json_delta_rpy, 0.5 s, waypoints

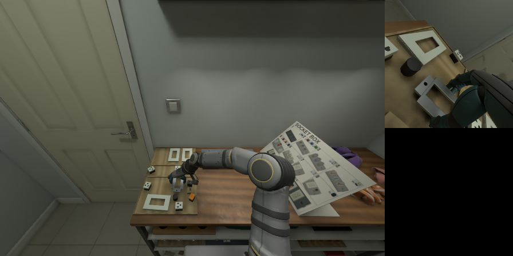R 445 235 31, 9 -1 -100, 7 100 0, 55, tips 13 7 104, 20 74 105, 6 74 105. Base. Camera 28 159 677, 82 0 -57, 0 -100 0

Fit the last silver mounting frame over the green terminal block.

{"arm": {"position": {"x": 61.6, "y": -61.1, "z": 73.2}, "rotation": {"roll": -0.1, "pitch": 1.1, "yaw": -33.6}, "grip": 0.49, "thumb": {"thumb_x": 1.2, "thumb_y": 21.9, "thumb_z": -2.4}, "index": {"index_x": -0.8, "index_y": -11.6, "index_z": -0.1}, "middle": {"middle_x": -0.2, "middle_y": -11.7, "middle_z": -1.8}}, "base": {"forward": 0.0, "left": -0.2, "turn_left": 0.0}}
